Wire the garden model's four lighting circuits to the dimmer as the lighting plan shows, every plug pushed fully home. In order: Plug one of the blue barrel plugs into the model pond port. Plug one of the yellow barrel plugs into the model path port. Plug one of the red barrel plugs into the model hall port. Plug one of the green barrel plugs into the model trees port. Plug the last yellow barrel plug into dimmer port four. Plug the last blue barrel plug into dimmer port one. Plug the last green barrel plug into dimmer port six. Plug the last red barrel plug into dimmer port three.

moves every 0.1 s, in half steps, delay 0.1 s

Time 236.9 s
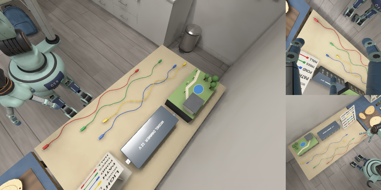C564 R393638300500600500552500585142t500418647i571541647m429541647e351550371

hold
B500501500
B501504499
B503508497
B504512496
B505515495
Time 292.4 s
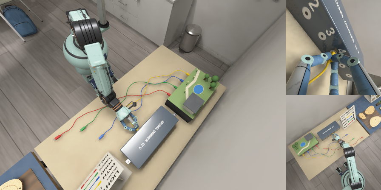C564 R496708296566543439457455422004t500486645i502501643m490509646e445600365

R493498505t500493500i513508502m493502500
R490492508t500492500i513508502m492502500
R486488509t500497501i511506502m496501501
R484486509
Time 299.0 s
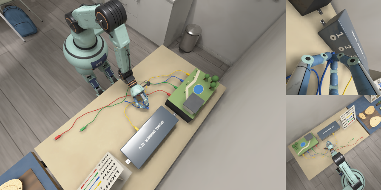C564 R514707333559543431448455427005t500486646i504501645m489508646e467595386

R522502492498488500500
R507500495500494500500t500511495i495497497m511488492
R500500498t500509496i497498499m508490494
Rt500509495
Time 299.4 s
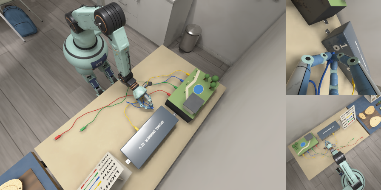C564 R520707332566542438457454422005t500486646i504501645m489508646e466596384

Ri497498498
hold
hold
hold
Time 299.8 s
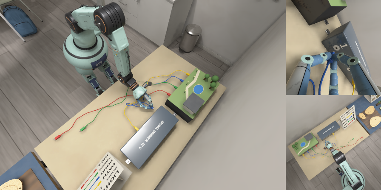C564 R520707332567542439457454422006t500486646i504501645m489508646e466596383

hold
R505504495497500495500
R510506490493500492500
R513504488495500493500
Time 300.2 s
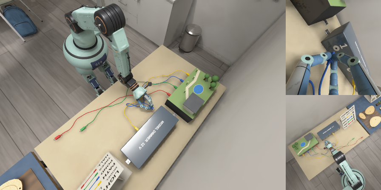C564 R521708331568540438456454423006t500486646i504501645m489508646e466597383

R510502490497502495500
R508500491t500510495m509489493
R508500493
R508500493
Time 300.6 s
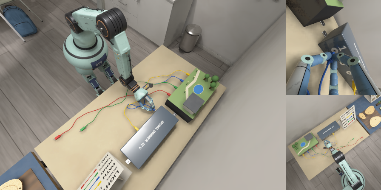C564 R523708329568537437454453424006t500486646i504501645m489508646e468600382

R508500493
hold
Rt500511495m509488493
Rt500512494i496498498m511487492
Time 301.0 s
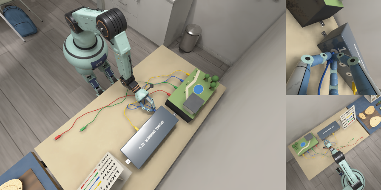C564 R524708328568537437454454424005t500486646i504501645m489508646e468601382

Rt500513493i494497497m512486490
Rt499516491i490494494m516484487
R505500495t499524485i481489485m525480478
R510500492t499525484i480488484m526479477
R510502492m526479476
R510502490t499524484
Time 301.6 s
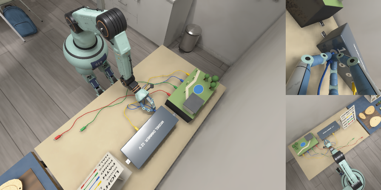C564 R524708328568537437454453424004t500487645i503501644m489507645e468601382

R513502488
R515504489
R512504490t499524485i482489485
Rt500522487i476487478m528483478
